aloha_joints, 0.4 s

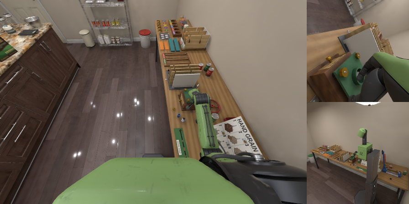R joints 8 16 99 -64 -19, 545 -310 159, 11 -46 -88, 97 23 0, 23, tips 15 20 125, 15 74 125, 6 44 74, -10 40 66. Torso joints 922. Base. Head 0 58. Camera 119 0 803, 53 0 -85, 0 -100 0
[0.139, 0.275, 1.725, -1.115, -0.332, 0.24, 0.015, 0.020, 0.125, 0.015, 0.074, 0.125, 0.006, 0.044, 0.074, -0.010, 0.040, 0.066, 0.922, 0.000, 0.000, 0.000, 0.000, 1.011]

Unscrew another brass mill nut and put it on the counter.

[0.137, 0.277, 1.725, -1.115, -0.331, 0.24, 0.015, 0.021, 0.125, 0.015, 0.073, 0.125, 0.006, 0.044, 0.074, -0.010, 0.040, 0.066, 0.922, 0.000, 0.000, 0.064, 0.000, 1.011]
